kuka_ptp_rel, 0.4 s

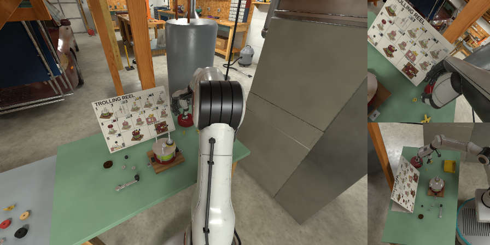R joints 36 24 89 22 53 -77, 652 -299 163, 0 1 -100, 99 11 0, 34, tips 21 38 176, 34 93 178, 9 93 177, -14 57 93, -30 56 83. Torso joints 444. Base. Camera 12 107 722, 64 -43 -63, -56 -83 0

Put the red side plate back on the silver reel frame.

PTP_REL {A1 0.70, A2 7.11, A3 -7.52, A4 -0.95, A5 0.07, A6 1.28}
GRIP(34.6)
SET_thumb({thumb_x 0.1, thumb_y -0.7, thumb_z 1.0})
SET_middle({middle_x 0.2, middle_y 1.1, middle_z 0.4})
SET_ring({ring_x 0.1, ring_y -0.3, ring_z 0.9})
SET_little({little_x -0.1, little_y 0.1, little_z 1.0})
